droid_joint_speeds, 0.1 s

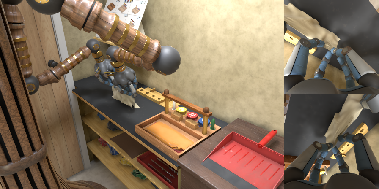R joints 33 57 -114 114 31 -82 103, 534 16 910, 33 5 -94, 93 -18 32, 0, tips 0 -7 177, 43 0 179, 0 12 181, -33 0 179. L joints 1 -10 -2 123 1 -94 -7, 534 221 907, 32 -3 -95, -94 14 -32, 0, tips 0 9 178, 45 0 179, 0 -10 180, -45 0 179. Torso joints 522. Base. Camera -172 -1010 1531, 54 71 -46, 78 -63 -5

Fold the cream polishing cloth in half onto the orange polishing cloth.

[-0.01, -0.05, -0.05, -0.07, 0.16, 0.05, -0.02, 1.00, 0.000, 0.000, 0.000, 0.000, 0.000, 0.000, 0.000, 0.000, 0.000, 0.000, 0.000, 0.000, 0.00, -0.04, 0.00, -0.08, -0.02, -0.11, 0.01, 1.00, 0.000, 0.000, 0.000, 0.000, 0.000, 0.000, 0.000, 0.000, 0.000, 0.000, 0.000, 0.000, -0.001, 0.000, 0.000, 0.00]
